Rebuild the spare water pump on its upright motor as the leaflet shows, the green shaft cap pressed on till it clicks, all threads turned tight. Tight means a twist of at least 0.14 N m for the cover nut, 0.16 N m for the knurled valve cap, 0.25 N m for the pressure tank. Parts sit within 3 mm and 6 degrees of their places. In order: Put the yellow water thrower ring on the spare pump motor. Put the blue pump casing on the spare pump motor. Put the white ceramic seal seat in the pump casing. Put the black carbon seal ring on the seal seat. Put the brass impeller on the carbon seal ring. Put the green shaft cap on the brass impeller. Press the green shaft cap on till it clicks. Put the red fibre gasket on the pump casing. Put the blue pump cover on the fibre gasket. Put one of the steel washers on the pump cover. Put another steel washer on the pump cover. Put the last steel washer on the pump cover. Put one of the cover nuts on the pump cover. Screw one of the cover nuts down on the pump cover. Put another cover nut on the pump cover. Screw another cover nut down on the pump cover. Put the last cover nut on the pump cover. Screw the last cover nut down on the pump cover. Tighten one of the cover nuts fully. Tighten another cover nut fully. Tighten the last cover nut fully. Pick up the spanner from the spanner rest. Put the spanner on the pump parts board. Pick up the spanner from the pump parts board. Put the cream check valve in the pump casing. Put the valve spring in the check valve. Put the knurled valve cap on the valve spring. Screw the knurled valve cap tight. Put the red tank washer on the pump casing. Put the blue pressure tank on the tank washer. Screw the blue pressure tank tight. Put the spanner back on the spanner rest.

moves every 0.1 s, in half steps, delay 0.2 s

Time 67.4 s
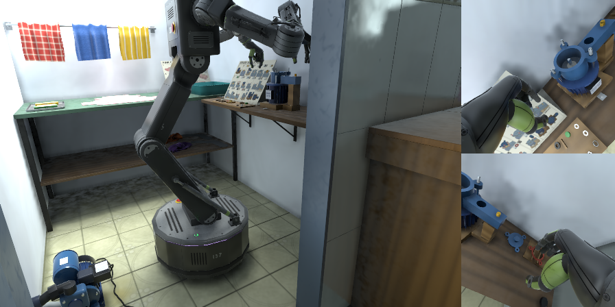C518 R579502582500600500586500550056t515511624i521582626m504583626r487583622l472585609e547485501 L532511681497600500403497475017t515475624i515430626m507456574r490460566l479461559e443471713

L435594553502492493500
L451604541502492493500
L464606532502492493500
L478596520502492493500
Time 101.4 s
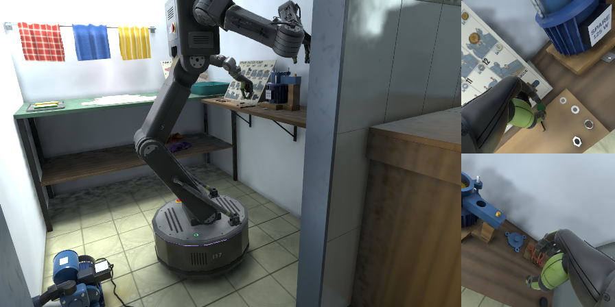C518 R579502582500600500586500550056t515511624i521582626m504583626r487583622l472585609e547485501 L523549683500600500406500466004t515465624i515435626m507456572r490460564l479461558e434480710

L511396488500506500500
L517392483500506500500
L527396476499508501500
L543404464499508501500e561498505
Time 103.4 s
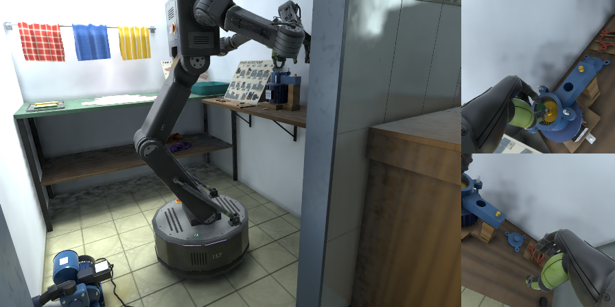C518 R579502582500600500586500550056t515511624i521582626m504583626r487583622l472585609e547485501 L566509653500600500401500483004t515465624i515435626m507456572r490460564l479461558e484479698

hold
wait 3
L496498501
hold
hold
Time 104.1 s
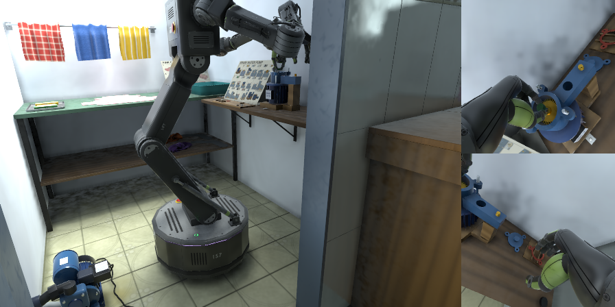C518 R579502582500600500586500550056t515511624i521582626m504583626r487583622l472585609e547485501 L566510653500600500401500483004t515465624i515435626m507456572r490460564l479461558e483479698

hold
L497500500503500492500
L494502500505500485500
L492506500507500483500
L492508500505500488500
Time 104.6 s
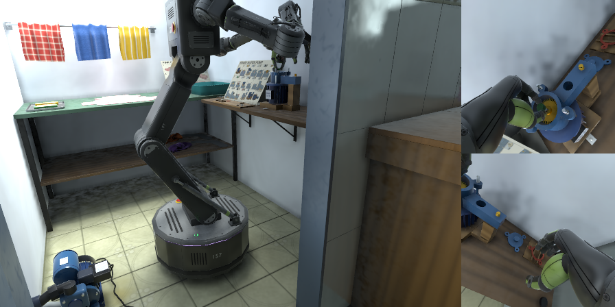C518 R579502582500600500586500550056t515511624i521582626m504583626r487583622l472585609e547485501 L566510653504600501402504483004t515465624i515435626m507456572r490460564l479461558e482480699

L494506500502500493500
hold
hold
hold
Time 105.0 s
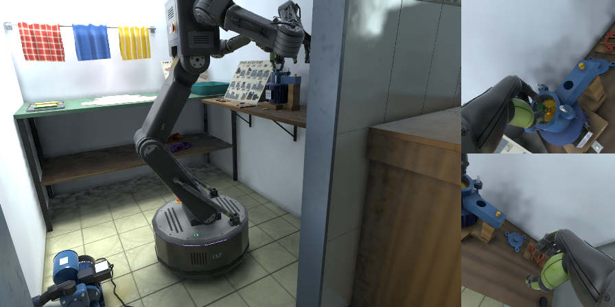C518 R579502582500600500586500550056t515511624i521582626m504583626r487583622l472585609e547485501 L565512654511599503402512483004t515465624i515435626m507456572r490460564l479461558e479482699

L500498500499500501500
L500498500496500504500
L501498501494500505500
L501500501494500505500
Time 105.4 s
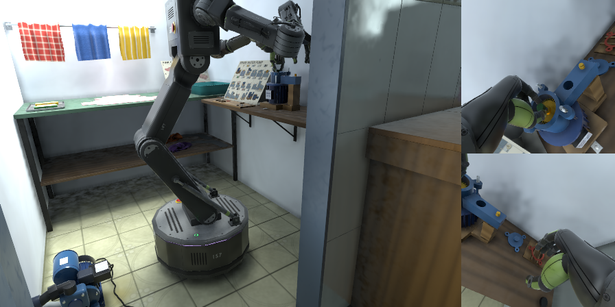C518 R579502582500600500586500550056t515511624i521582626m504583626r487583622l472585609e547485501 L565512654510599502402510483004t515465624i515435626m507456572r490460564l479461558e480482699

L500504500496500504500
L497508500
L497512500
L499512501
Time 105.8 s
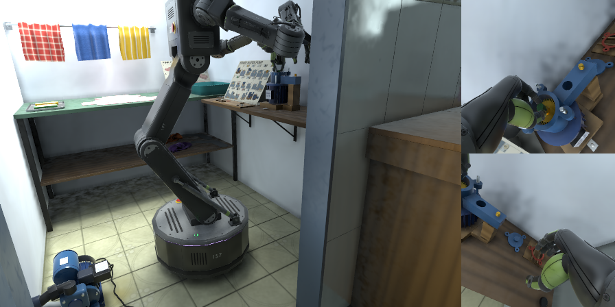C518 R579502582500600500586500550056t515511624i521582626m504583626r487583622l472585609e547485501 L565514653507600499402506483004t515465624i515435626m507456572r490460564l479461558e480482699

L499506501
hold
L497498500
hold
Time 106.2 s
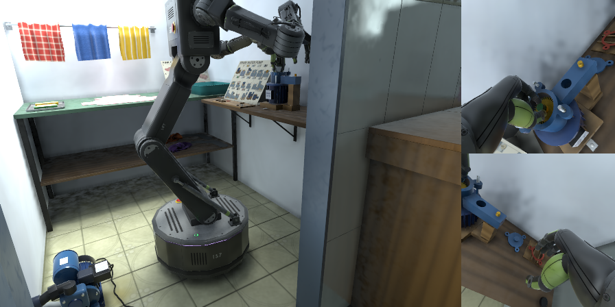C518 R579502582500600500586500550056t515511624i521582626m504583626r487583622l472585609e547485501 L566515654507600499402507483004t515465624i515435626m507456572r490460564l479461558e479483699

Lt500498500
Lt500499500i500501500
Lt500501500i500499500
Lt500503500i500497500
Lt500505500i500495500
Lt500508500i500495500m500500501r500500501l500500501
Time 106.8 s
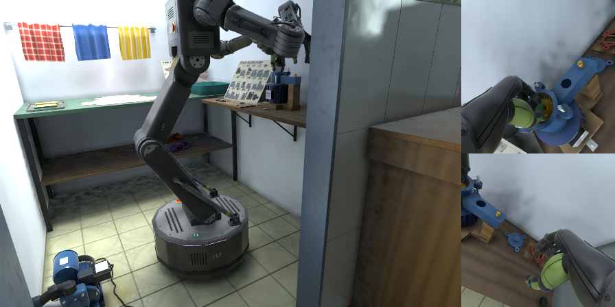C518 R579502582500600500586500550056t515511624i521582626m504583626r487583622l472585609e547485501 L566515654507600499402507483005t515466625i515435626m507456572r490460564l479461558e479483699

Li500499500m500500502r500500502
Ll500500502
Li500502500
Lm500500501
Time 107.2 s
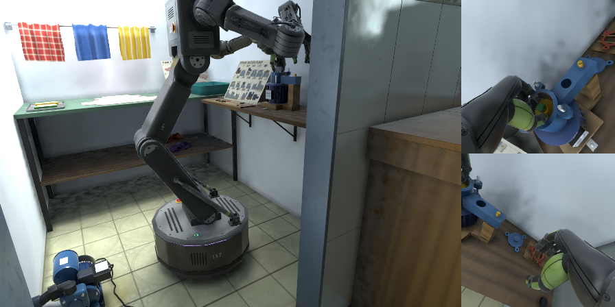C518 R579502582500600500586500550056t515511624i521582626m504583626r487583622l472585609e547485501 L566515654507600499402507483014t515473625i515431626m507456573r490460565l479461559e479483699

hold
L500490500500500503500
L501482501501500507500i500501499
L504476502501500510500
L503480500501500510500
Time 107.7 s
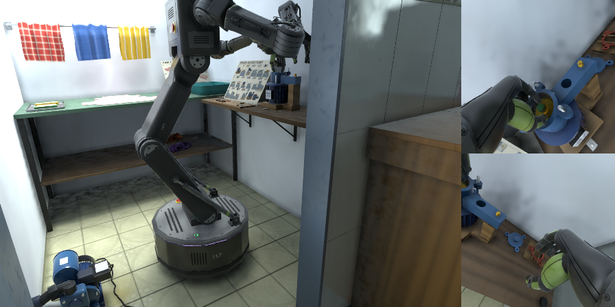C518 R579502582500600500586500550056t515511624i521582626m504583626r487583622l472585609e547485501 L566514654505600499402505483014t515473625i515432626m507457574r490460566l479461560e481482698

L500488500
L497494500
hold
Lt501494500i500504501
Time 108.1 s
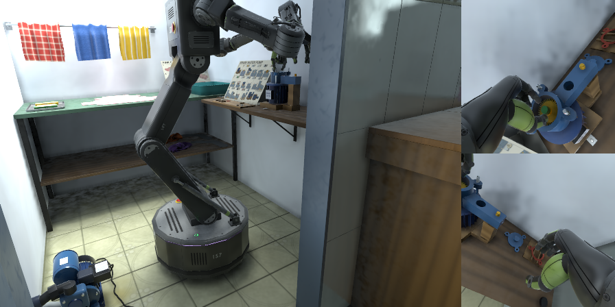C518 R580502582500600500586500550056t515511624i521582626m504583626r487583622l472585609e547485501 L566511654500600500401500483014t515474625i516433625m507456574r490460566l479461560e483480698

hold
Lt500494500i500505500
Lt500495500i500507500
Lt500495500i501507500
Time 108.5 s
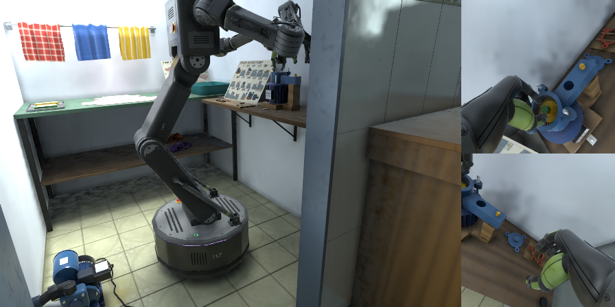C518 R579502582500600500586500550056t515511624i521582626m504583626r487583622l472585609e547485501 L566511654500600500401500483008t515469625i516436626m507456574r490460566l479461560e483480698

Lt500495500i501506500
Lt500495500i501507500
Lt500495499i501507499
L497500500t500494499
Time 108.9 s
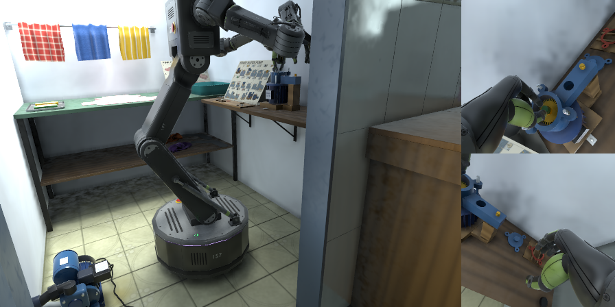C518 R579502582500600500586500550056t515511624i521582626m504583626r487583622l472585609e547485501 L566511654500600500402500483000t515463625i516443626m507456574r490460566l479461560e483480698

L497504500t500496499i500505499
L499508501t500491497i501510496m500500498r500500498l500500498
L499508501t500496498i500505498m500500497r500500497l501500497
L497506500t500496499m500500497
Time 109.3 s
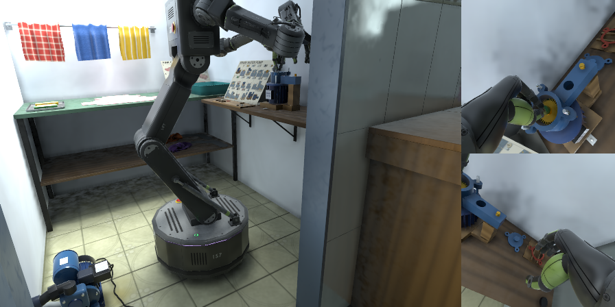C518 R579502582500600500586500550056t515511624i521582626m504583626r487583622l472585609e547485501 L566512654500600500401500483000t515460624i517448626m507456574r490460566l479461560e483481698

L499506499i501504499m500500497r500500497l501499498
L497506500m500500497r500499498l500499498
L497508500t501492498i501508498
L497510500t502484494i503515494m500500498r500499498
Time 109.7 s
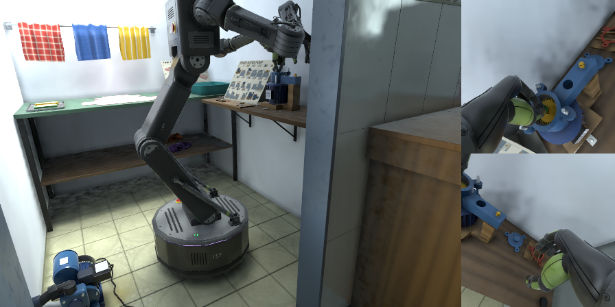C518 R579502582500600500586500550056t515511624i521582626m504583626r487583622l472585609e547485501 L566513654500600500402500483000t515460624i517449625m507456570r490460562l479461556e483481697

L497512500t503478491i504522490m500500497r500499498l500499498
Lt500496499i498501499
L497510500t501495499m500500501r500500501l500500501
Lt503492498i498502499m500500504r500501503l500501503
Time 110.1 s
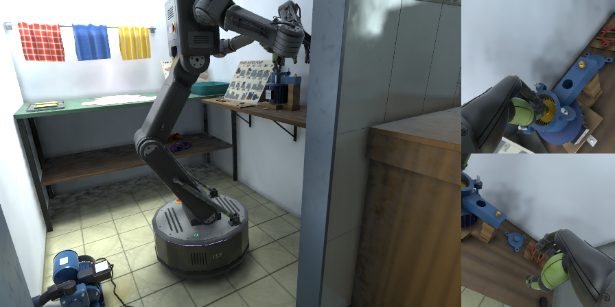C518 R579502582500600500586500550056t515511624i521582626m504583626r487583622l472585609e547485501 L567514654501600499401501483000t513459624i521453624m507456567r490459560l479460554e483481697

Lt505474490i503519491m500500501r499500500l500500501
Lm500500497r499499497l500499498
Lm500500497r500500497l501499498
Li504520490m500500497r500499497l501499498
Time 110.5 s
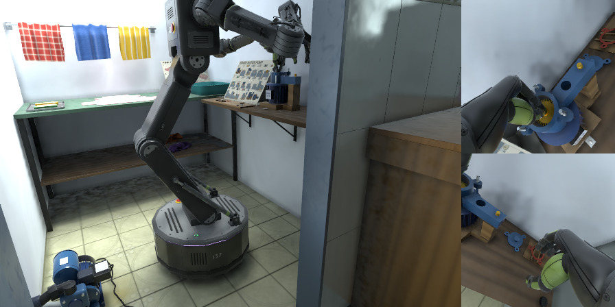C518 R579502582500600501586500550056t515511624i521582626m504583626r487583622l472585609e547485501 L567513653501600499401501483000t511459625i517453624m507456569r490459561l478460556e483482697

L494512505m500499498l500499498
L494514505m500499498r500499498
L495516507m500499498r500499498l500500498
hold
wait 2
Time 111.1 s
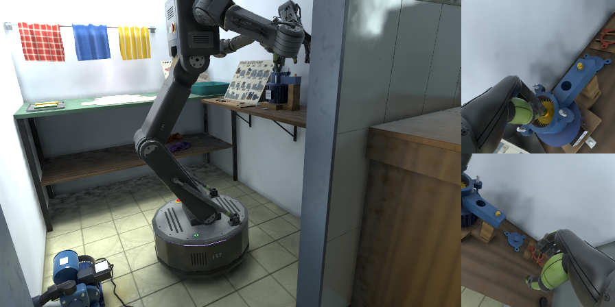C518 R579502582500600501586500550056t515511624i521582626m504583626r487583622l472585609e547485501 L567514653501600499401501483000t510459624i517454624m507455563r490457556l478458551e483482697

L493498507t508471487i505523487
L493482507t508470486i505524486
L496460504t505499500i499496501m500501502r500501502l501501502
L497446500t507504502m500501506r500502505l501502504e512470505
L497442497t509480490i503514491m500501507r500502506l501502505
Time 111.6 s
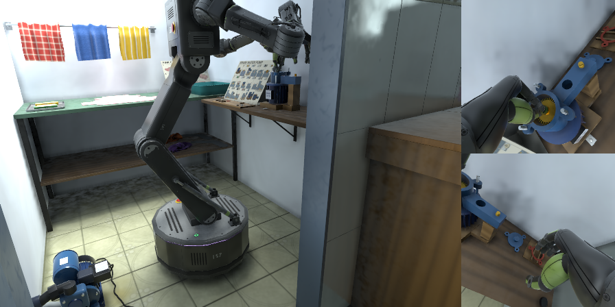C518 R580502583500600500586500550056t515511624i521582626m504583626r487583622l472585609e547485501 L566511654500600500402500483000t508449621i519463620m507455563r490457556l478458551e484480698

L496442498m500500502r500500501l500500501
L499450499m500500498r500499498l500499498
L499462499i502512493m500500497
L497478500t509485493i502509495m500500497r500499497l500499498
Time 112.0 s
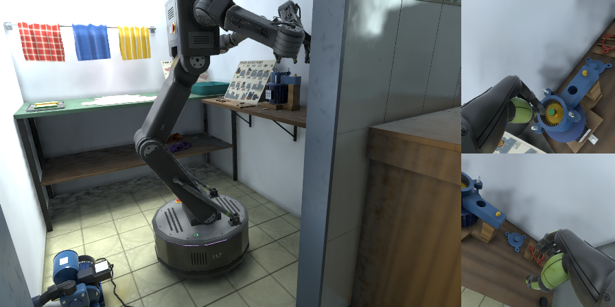C518 R579502582500600500586500550056t515511624i521582626m504583626r487583622l472585609e547485501 L566499654500600500402500483000t509448620i519464619m507455567r490458560l479460554e486474698

Lt507493499i501501499m500500497l500499498
Lt505510506i498486504m500500497r500499498
Lt506505504i500491502m500501501r500500501l501500501
Lt506503503m500502502r500501503l501501502
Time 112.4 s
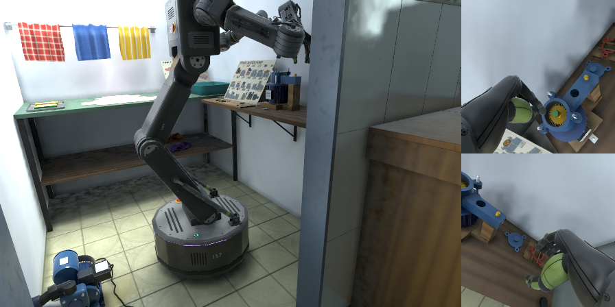C518 R579502582500600500586500550056t515511624i521582626m504583626r487583622l472585609e547485501 L566496654500600500402500483000t508449621i519462620m507454565r490458557l478459552e487473698

Rt500497500i499504500m500495498r500498499 Lt506503502i500492503m500502503r500501504l501501503
Rt500490501i498511501m500481489r501485495l501493501 Lt505502501i500493503m500502503l500501503
Rt500482500i496516500m501468472r501468480l503474495 Li501494503
Rt500480498i495516498m502468460r502461458l507455473
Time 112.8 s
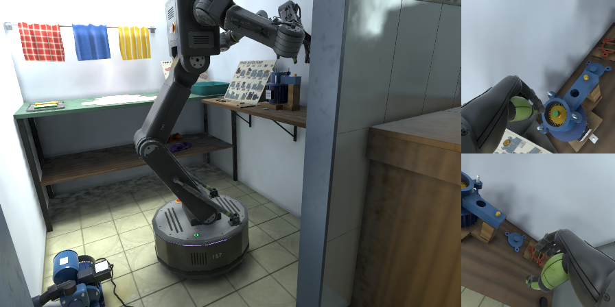C518 R579502582500600500586500550057t515510624i520584626m504580624r487582621l472585609e547485501 L566496654500600500401500483000t508453624i519459620m506454567r490458560l479460554e487473698

Ri496513497m502481462r502472454l505462455 Lt504502501
Rm501493477r501489469l503481460 Li501494503
Rr501498488l500498476
Rm500499496l500502493 Lt502503501
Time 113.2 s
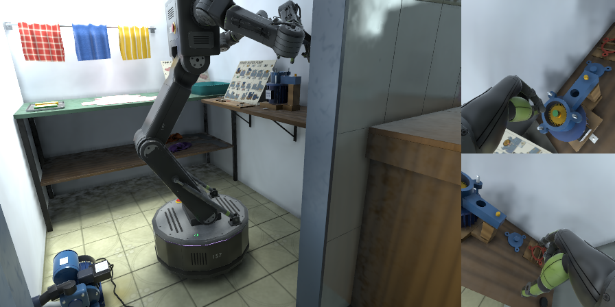C518 R579502582500600500586500550070t515490623i515604624m506544581r490540576l479538575e547485501 L566496654500600500402500483000t509451623i520458620m506456567r490458561l479460555e487473698

Rr500500498l500501497 Lt500505502i502497501
Rm500500499r500501496l500501498 Lt500507502i502491503
Rr500501496 Lt498520503i500474507m500500502r500501501
Rr500500498 Lt497536501i498455505m500500502r500500502l500500501
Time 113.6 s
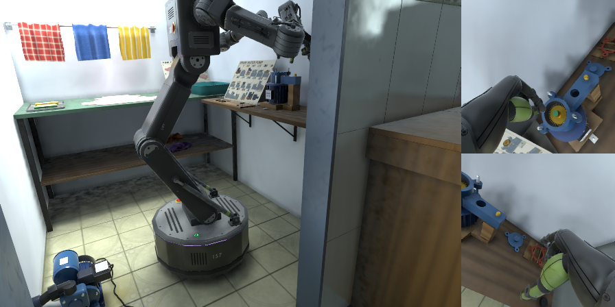C518 R579502582500600500586500550072t515488623i515606623m506543574r490539570l478539561e547485501 L566496654500600500402500483000t508454624i521457621m506456568r490458561l479460555e487473698

Rr500500499 Lt501547498i497449500m500500505l500500502
Lt505538496i499463496m500501505r500500502
Lt506524496i497480496r499500502l500500502
Lt504513498
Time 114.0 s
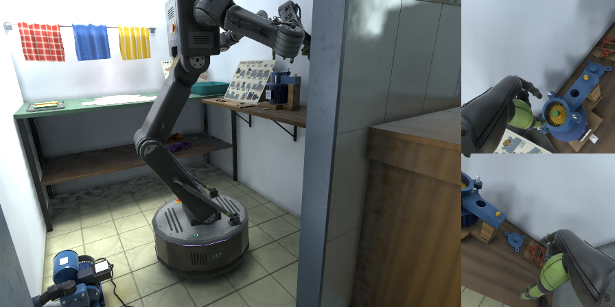C518 R579502582500600500586500550072t515488623i515606623m506544574r490540566l478539559e547485501 L566496654500600500402500483047t508494626i520407626m506456572r490459563l478460557e487473698

Lt502507499r500500502
Li498500500l501500501
R501500499t500502501i500497501 L494500503t501488502i498513502r500501502l501501501
R517512498 L478506512500504500500t501483501i499519496r500501501
